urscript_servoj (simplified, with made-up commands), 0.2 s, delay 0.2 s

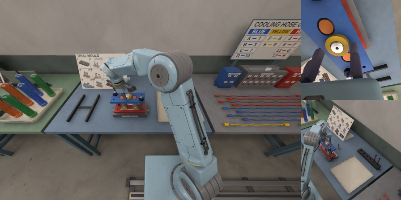R joints -29 32 20 85 -42 88 -47, 455 339 177, -4 -17 -99, -97 26 0, 55. Torso joints 430. Base. Head 0 47. Camera 20 185 617, 68 0 -73, 0 -100 0
servoj([-0.5128, 0.5530, 0.3570, 1.4870, -0.7287, 1.5433, -0.8271])
rq_move(61)
set_torso([0.430])
set_base([0.000, 0.000, 0.0000])
set_head([-0.0001, 0.8211])

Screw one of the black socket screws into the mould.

servoj([-0.4397, 0.5143, 0.3378, 1.4498, -0.8188, 1.6059, -1.0625])
rq_move(160)
set_base([0.000, 0.000, 0.0006])
set_head([-0.0023, 0.8209])
